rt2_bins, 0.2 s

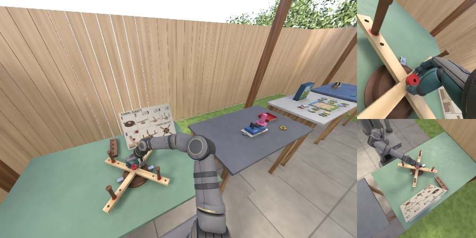R 544 170 85, 0 0 -100, 50 87 0, 29, tips 13 18 104, 18 59 106, 3 59 105. Base. Camera 20 120 727, 75 -37 -55, -44 -90 0

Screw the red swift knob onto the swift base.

0 128 128 125 128 128 128 213 128 128 128 128 128 128 128 128 128 128 128 128
